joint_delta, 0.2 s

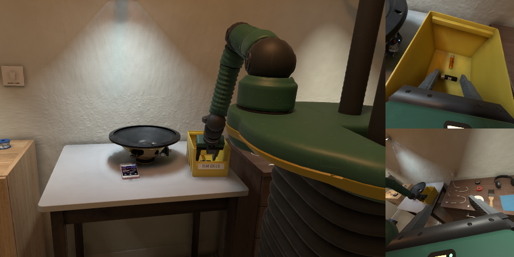R joints 64 12 -8 120 54 83 55, 348 -395 452, 66 53 -53, 53 -83 -16, 110. L joints -3 73 -9 99 -12 -31 16, 606 229 25, 61 0 -79, 0 -100 0, 62. Torso joints 736. Base. Camera -613 453 513, 95 -12 -28, -11 -99 5

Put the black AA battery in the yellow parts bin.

R501500500500500501500500 L497422497576495497496500 B500500500
